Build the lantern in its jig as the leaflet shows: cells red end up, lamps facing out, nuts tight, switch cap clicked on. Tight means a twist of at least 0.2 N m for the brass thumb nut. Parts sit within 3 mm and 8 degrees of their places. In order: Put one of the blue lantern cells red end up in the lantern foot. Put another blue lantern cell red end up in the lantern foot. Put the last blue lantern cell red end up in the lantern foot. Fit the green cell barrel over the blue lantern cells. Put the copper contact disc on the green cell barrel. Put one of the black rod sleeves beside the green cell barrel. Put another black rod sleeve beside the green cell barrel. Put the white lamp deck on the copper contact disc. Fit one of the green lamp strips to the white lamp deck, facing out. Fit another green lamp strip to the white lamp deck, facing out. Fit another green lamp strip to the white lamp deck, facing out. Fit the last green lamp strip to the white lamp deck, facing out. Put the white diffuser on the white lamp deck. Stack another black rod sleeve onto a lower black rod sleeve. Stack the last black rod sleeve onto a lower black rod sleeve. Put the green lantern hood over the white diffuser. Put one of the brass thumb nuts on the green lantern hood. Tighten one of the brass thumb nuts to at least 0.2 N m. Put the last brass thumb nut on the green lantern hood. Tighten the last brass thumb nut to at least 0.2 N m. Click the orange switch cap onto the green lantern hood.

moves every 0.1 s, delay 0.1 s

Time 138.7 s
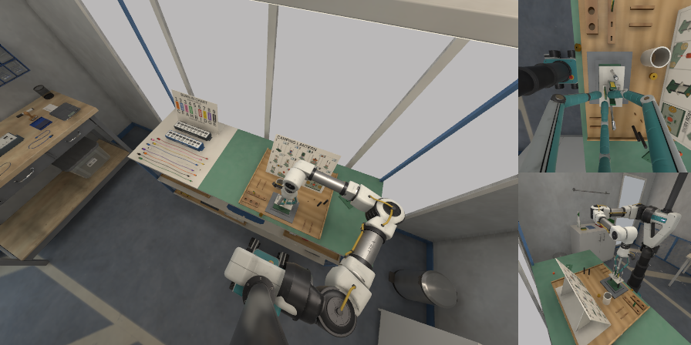C562 R531741332500600500582500558014t500487700i512507700m489507699e609661292

R498483500
R496471501
R492462503t500498500i502501500m498501500
R480458510
R468461518
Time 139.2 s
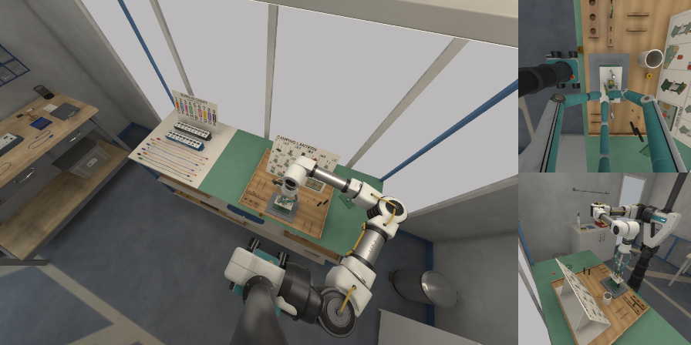C562 R529730334500600500582500558017t500485700i513507700m488507699e607656294

R455478525
R447497529
R445516530
R447527530
R450536528
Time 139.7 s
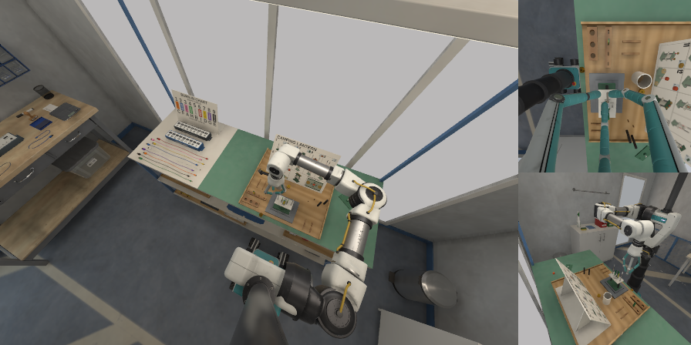C562 R509729345501600499582500558018t500485700i513508700m487508699e589655308

R453540526
R455544524
R458547523
R464546519
R471543516
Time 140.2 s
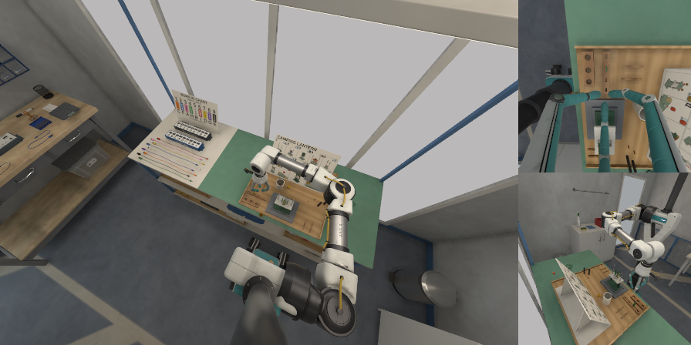C562 R492748355501600499582500558018t500485700i513508700m487508699e569666315

R479536511
R487529506
R493520503
R496514500501500501500
hold
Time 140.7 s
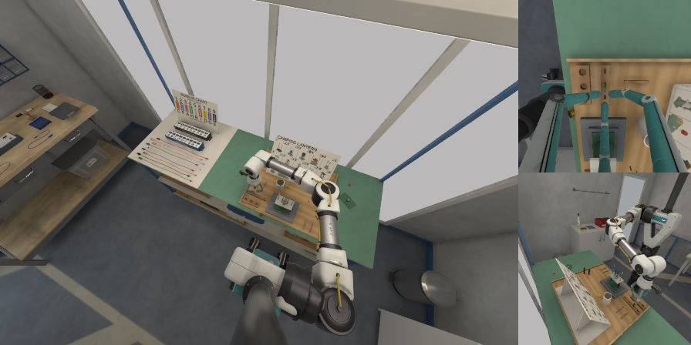C562 R486760359500600499582500558018t500485700i513508700m487508699e562672315

hold
hold
R500500499
hold
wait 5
R499505500
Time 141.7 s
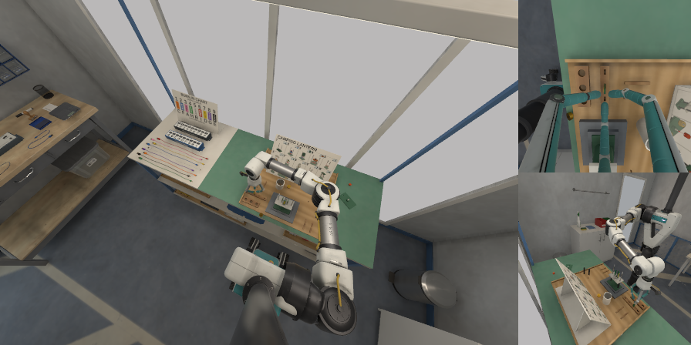C562 R486761359500600500582500558018t500485700i513508700m487508699e563673315

R500510500
R499515500
R499515500
R499512500
R499509500
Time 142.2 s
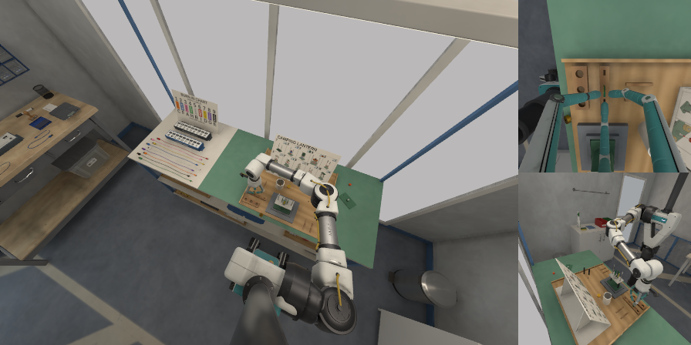C562 R486766359500600500582500558018t500485700i513508700m487508699e562676315

R499505499
Rt500503500i497498500m502499500
Rt500505500i495497500m504498500
Rt500505500i495497500
Rt500505500i495497500m504498500
